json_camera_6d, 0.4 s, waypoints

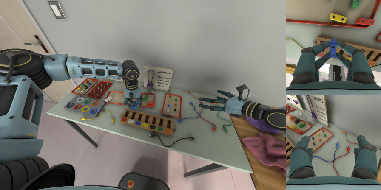R 351 19 490, -37 -24 90, 91 -29 29, 112, tips 19 -66 131, 19 66 131, -19 66 131, -19 -66 131. L -51 54 549, 0 70 71, 100 4 -4, 11, tips 19 13 131, 19 -14 131, -19 -13 131, -19 13 131. Base. Camera 514, 0 -70 -71
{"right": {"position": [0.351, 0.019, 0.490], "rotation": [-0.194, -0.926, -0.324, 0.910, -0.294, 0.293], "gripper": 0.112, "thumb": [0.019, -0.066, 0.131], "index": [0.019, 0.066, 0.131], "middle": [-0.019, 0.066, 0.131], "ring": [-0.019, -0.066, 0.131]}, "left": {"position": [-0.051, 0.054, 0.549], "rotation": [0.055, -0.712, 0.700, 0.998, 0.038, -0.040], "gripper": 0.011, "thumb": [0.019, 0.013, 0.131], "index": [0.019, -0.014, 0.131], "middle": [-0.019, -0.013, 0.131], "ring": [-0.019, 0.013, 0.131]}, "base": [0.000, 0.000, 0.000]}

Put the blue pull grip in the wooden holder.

{"right": {"position": [0.351, 0.019, 0.490], "rotation": [-0.194, -0.926, -0.324, 0.910, -0.294, 0.293], "gripper": 0.112, "thumb": [0.019, -0.066, 0.131], "index": [0.019, 0.066, 0.131], "middle": [-0.019, 0.066, 0.131], "ring": [-0.019, -0.066, 0.131]}, "left": {"position": [-0.018, 0.099, 0.539], "rotation": [0.267, -0.681, 0.682, 0.964, 0.190, -0.188], "gripper": 0.000, "thumb": [0.019, 0.003, 0.127], "index": [0.019, 0.002, 0.124], "middle": [-0.019, 0.002, 0.124], "ring": [-0.019, -0.002, 0.124]}, "base": [0.000, 0.000, 0.000]}
